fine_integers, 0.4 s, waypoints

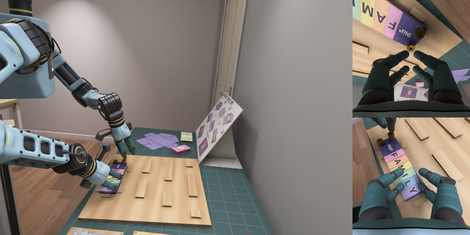R 277 -217 45, 57 45 -69, 58 -81 -5, 29, tips 19 -22 131, 19 23 131, -19 23 131, -19 -23 131. L 366 -95 77, 31 2 -95, -6 100 0, 8, tips 18 12 131, 19 -12 130, -19 -12 131, -19 11 131. Base. Camera 152 -887 481, 45 84 -29, 89 -45 7
27708,-21678,4506,-25349,-7862,-10592,2872,1857,-2239,13074,1857,2254,13115,-1857,2261,13089,-1857,-2287,13088,36593,-9538,7681,-781,28264,177,783,1833,1208,13102,1857,-1194,13049,-1857,-1152,13087,-1857,1144,13086,0,0,0

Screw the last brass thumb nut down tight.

27722,-21782,3969,-25361,-7813,-10532,2878,1857,-2243,13071,1857,2264,13110,-1857,2660,13226,-1857,-2298,13188,36672,-9843,6003,812,28290,-164,786,1841,1214,13084,1857,-1202,13118,-1857,-1104,13090,-1857,1084,13091,-6,8,-1
